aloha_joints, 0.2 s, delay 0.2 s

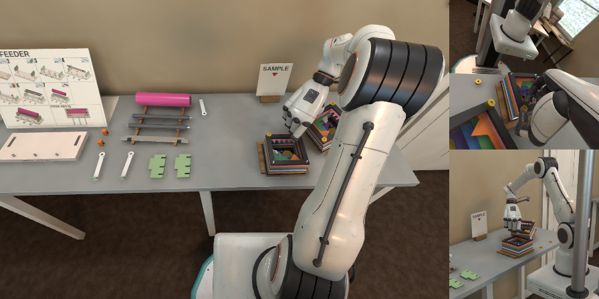R joints 18 32 86 -26 117 160, 518 -118 859, 1 0 -100, -75 66 0, 7, tips 23 46 154, 26 85 156, 9 64 89, -14 60 80, -31 59 72. Torso joints 417. Base. Head 0 54. Camera 14 155 1473, 58 0 -81, 0 -100 0
[0.322, 0.565, 1.509, -0.449, 2.051, 2.799, 0.05, 0.023, 0.046, 0.154, 0.026, 0.085, 0.156, 0.009, 0.064, 0.089, -0.014, 0.060, 0.080, -0.031, 0.059, 0.072, 0.417, 0.000, 0.000, 0.000, -0.001, 0.949]

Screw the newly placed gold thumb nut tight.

[0.149, 0.542, 1.543, -0.825, 2.077, 2.256, 0.05, 0.024, 0.046, 0.154, 0.025, 0.086, 0.156, 0.009, 0.061, 0.102, -0.014, 0.058, 0.087, -0.030, 0.057, 0.078, 0.417, 0.000, 0.000, 0.000, -0.001, 0.948]
